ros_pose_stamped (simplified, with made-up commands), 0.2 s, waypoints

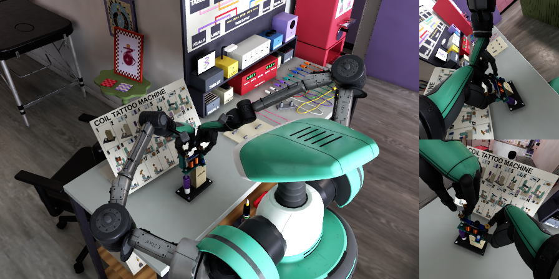R 464 -150 1061, 2 43 -90, 100 4 4, 3, tips 15 34 124, 16 59 125, 6 45 63, -10 43 56, -22 42 51. L 464 -74 1108, -1 -4 -100, -6 100 -4, 8, tips 16 -32 124, 16 -64 126, 6 -45 69, -10 -42 62, -22 -41 55. Base. Camera -223 566 1950, 51 -56 -65, -74 -67 0
right_pose: {position: {x: 0.4645, y: -0.1500, z: 1.0607}, orientation: {x: -0.674, y: -0.705, z: -0.166, w: 0.146}}
right_gripper: {position: 0.0032}
right_thumb: {thumb_x: 0.0151, thumb_y: 0.0340, thumb_z: 0.1237}
right_index: {index_x: 0.0158, index_y: 0.0593, index_z: 0.1254}
right_middle: {middle_x: 0.0064, middle_y: 0.0452, middle_z: 0.0629}
right_ring: {ring_x: -0.0104, ring_y: 0.0432, ring_z: 0.0560}
right_little: {little_x: -0.0219, little_y: 0.0419, little_z: 0.0510}
left_pose: {position: {x: 0.4642, y: -0.0736, z: 1.1077}, orientation: {x: 0.031, y: -0.999, z: 0.019, w: 0.004}}
left_gripper: {position: 0.0078}
left_thumb: {thumb_x: 0.0164, thumb_y: -0.0317, thumb_z: 0.1239}
left_index: {index_x: 0.0158, index_y: -0.0637, index_z: 0.1257}
left_middle: {middle_x: 0.0064, middle_y: -0.0452, middle_z: 0.0692}
left_ring: {ring_x: -0.0101, ring_y: -0.0423, ring_z: 0.0615}
left_little: {little_x: -0.0220, little_y: -0.0412, little_z: 0.0555}
base: {forward: 0.0000, left: 0.0000, turn_left: 0.000}

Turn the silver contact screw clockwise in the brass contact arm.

right_pose: {position: {x: 0.4642, y: -0.1500, z: 1.0611}, orientation: {x: -0.673, y: -0.706, z: -0.166, w: 0.146}}
right_gripper: {position: 0.0000}
right_thumb: {thumb_x: 0.0154, thumb_y: 0.0520, thumb_z: 0.1170}
right_index: {index_x: 0.0189, index_y: 0.0395, index_z: 0.1174}
right_middle: {middle_x: 0.0063, middle_y: 0.0449, middle_z: 0.0634}
right_ring: {ring_x: -0.0105, ring_y: 0.0434, ring_z: 0.0560}
right_little: {little_x: -0.0215, little_y: 0.0419, little_z: 0.0508}
left_pose: {position: {x: 0.4640, y: -0.0736, z: 1.1078}, orientation: {x: 0.031, y: -0.999, z: 0.019, w: 0.004}}
left_gripper: {position: 0.0000}
left_thumb: {thumb_x: 0.0164, thumb_y: -0.0426, thumb_z: 0.1219}
left_index: {index_x: 0.0168, index_y: -0.0516, index_z: 0.1237}
left_middle: {middle_x: 0.0063, middle_y: -0.0452, middle_z: 0.0684}
left_ring: {ring_x: -0.0101, ring_y: -0.0423, ring_z: 0.0617}
left_little: {little_x: -0.0213, little_y: -0.0412, little_z: 0.0546}
base: {forward: 0.0001, left: 0.0000, turn_left: 0.000}
